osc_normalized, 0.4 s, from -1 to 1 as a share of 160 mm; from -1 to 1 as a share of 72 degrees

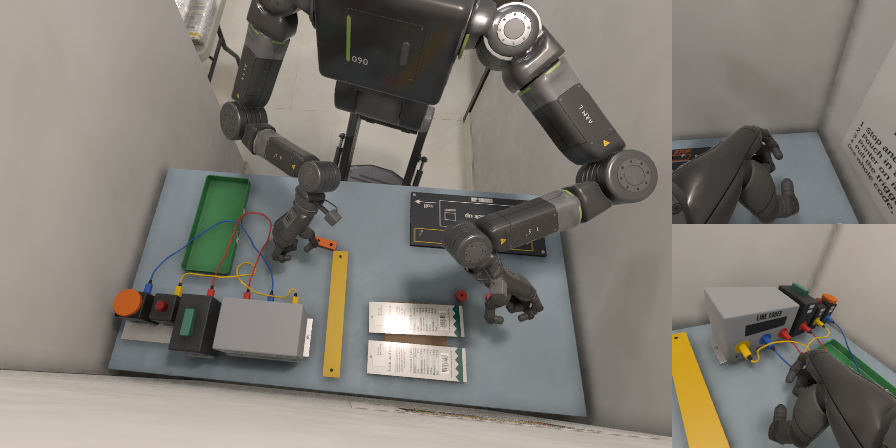R 434 -65 74, 24 24 -94, 72 -69 1, 20, tips 16 23 107, 17 71 108, 7 44 75, -10 40 66, -22 39 59. L 450 415 166, 55 26 -80, 43 -90 0, 17, tips 17 -25 107, 17 -70 108, 6 -44 74, -9 -40 66, -21 -39 59. Base. Camera 682 132 971, -37 -14 -92, -34 94 -1

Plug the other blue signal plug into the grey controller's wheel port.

[-0.200, 0.058, -0.074, 0.006, 0.000, 0.216, 0.59, 0.000, 0.000, 0.000, 0.000, 0.000, 0.000, 0.000, 0.000, 0.000, 0.000, 0.000, 0.000, 0.000, 0.000, 0.000, -0.002, -0.001, 0.001, 0.000, 0.000, 0.000, 0.65, 0.000, 0.000, 0.000, 0.000, 0.000, 0.000, 0.000, 0.000, 0.000, 0.000, 0.000, 0.000, 0.000, 0.000, 0.000, 0.000, 0.000, 0.000]
